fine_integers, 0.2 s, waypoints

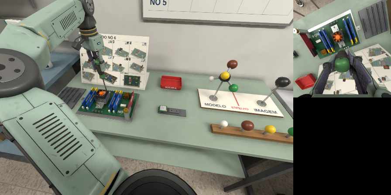R 730 318 196, 0 0 -100, 40 92 0, 32. Base. Head 9 46. Camera 235 12 530, 69 10 -72, 15 -99 0
72976,31849,19635,-6431,-30718,-9,3162,0,0,0,1510,7996

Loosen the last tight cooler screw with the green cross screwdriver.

72966,31868,19386,-6496,-30711,4,2306,2,22,1,1505,7995
